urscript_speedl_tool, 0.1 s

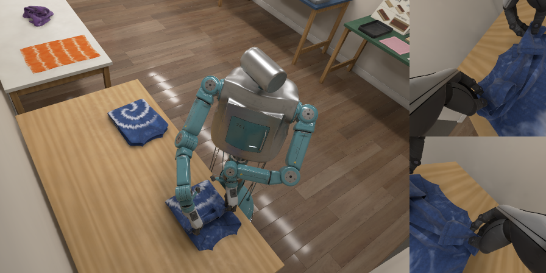R 114 1414 664, -4 100 6, 56 8 -82, 3, tips 17 39 123, 29 55 124, 5 60 125. L 286 1414 787, -2 100 7, -35 -8 93, 0, tips 20 -41 123, 25 -57 125, 5 -55 124. Base. Camera 1504, 9 75 66, 99 -12 0

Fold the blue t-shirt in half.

speedl(in_tool([0.005, 0.028, 0.067, 0.08, -0.01, 0.00]), a=5) # right
rq_move(255) # right
set_thumb([0.000, 0.000, 0.000]) # right
set_index([-0.002, 0.007, 0.011]) # right
set_middle([0.000, 0.000, 0.000]) # right
speedl(in_tool([-0.006, -0.022, 0.064, -0.06, 0.02, -0.04]), a=5) # left
rq_move(255) # left
set_thumb([0.000, 0.000, 0.000]) # left
set_index([0.000, 0.000, 0.000]) # left
set_middle([0.000, 0.000, 0.000]) # left
set_base([0.000, 0.000, 0.00])
